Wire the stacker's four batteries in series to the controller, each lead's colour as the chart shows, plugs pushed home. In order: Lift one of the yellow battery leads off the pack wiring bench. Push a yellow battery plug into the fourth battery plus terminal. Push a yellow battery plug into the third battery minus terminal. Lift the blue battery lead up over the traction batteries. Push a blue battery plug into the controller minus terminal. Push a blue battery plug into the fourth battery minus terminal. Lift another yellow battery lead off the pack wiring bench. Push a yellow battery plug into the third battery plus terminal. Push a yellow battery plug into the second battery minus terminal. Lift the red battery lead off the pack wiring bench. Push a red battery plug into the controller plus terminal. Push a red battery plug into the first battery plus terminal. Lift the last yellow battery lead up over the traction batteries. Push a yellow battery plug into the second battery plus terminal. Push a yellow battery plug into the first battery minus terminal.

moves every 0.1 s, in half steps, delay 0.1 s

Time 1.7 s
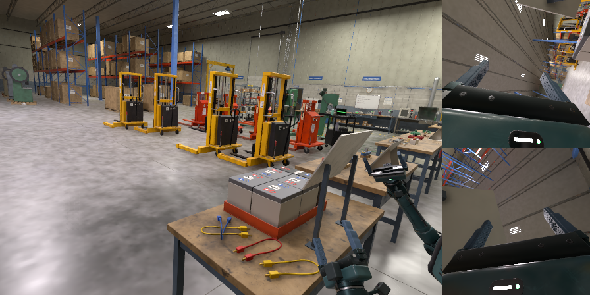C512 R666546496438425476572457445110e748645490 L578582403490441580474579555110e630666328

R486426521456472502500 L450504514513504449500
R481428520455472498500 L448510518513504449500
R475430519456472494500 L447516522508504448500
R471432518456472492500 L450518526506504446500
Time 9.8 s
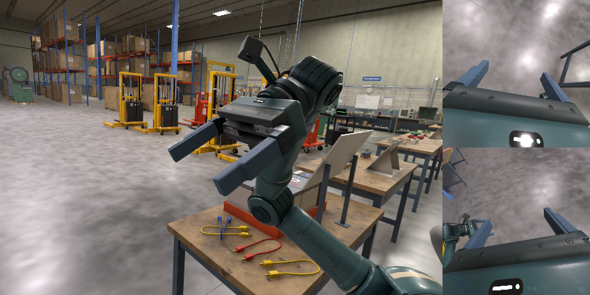C512 R491519319426550454447500585110e531556382 L490591250441573535551500586110e538603178

B531498486
B535497484
B539497483
B544496482
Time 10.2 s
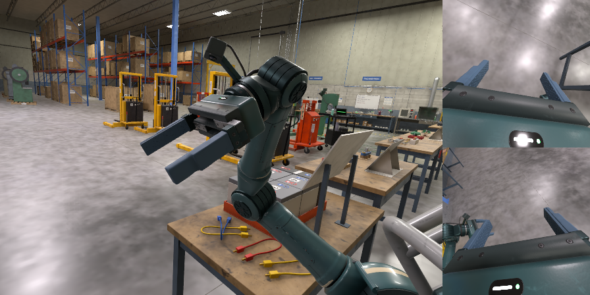C512 R479519325425550457451500587110e522556386 L474591256443573537555500584110e521603182

B547496480
B551496478
B554496476
B557495475
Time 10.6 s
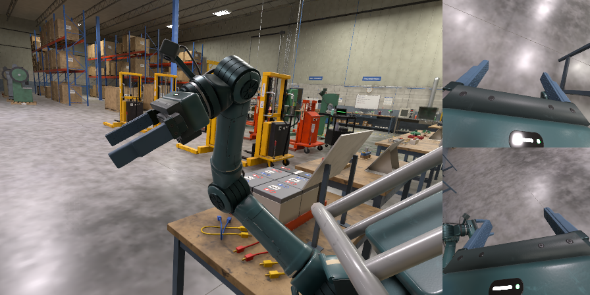C512 R460519336422550462456500590110e508556393 L451591267445573541560500580110e494603190

B560494474
B563494473
B566494472
B568494470
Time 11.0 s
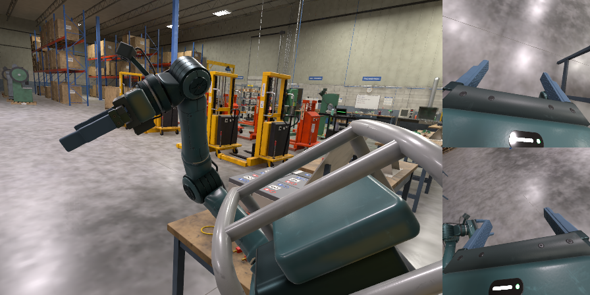C512 R441519348420550467462500593110e490556404 L427591281448573544565500576110e461603202

B570493469
B572493469
B573493469
B574493468
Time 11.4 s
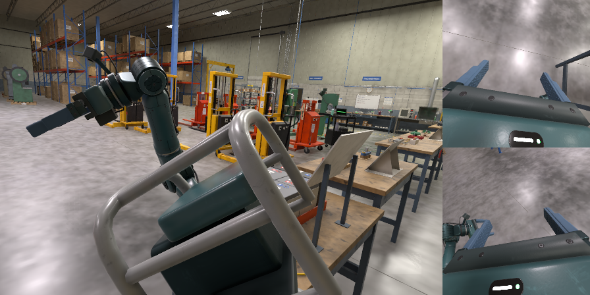C512 R413519370417550476472500596110e471556418 L393591304453573549572500569110e423603220

B575493467
B575493467
B575493467
B576493467
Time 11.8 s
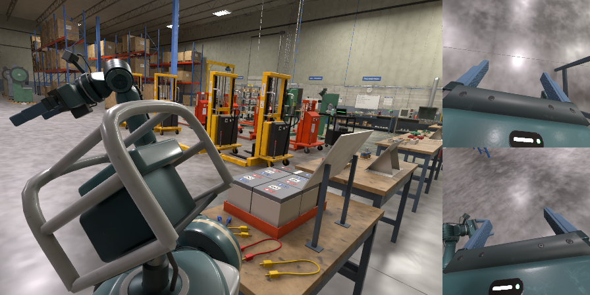C512 R389519393415550484482500598110e452556435 L363591329458573554579500561110e385603242

B576492468
B575492468
B573493468
B572494468
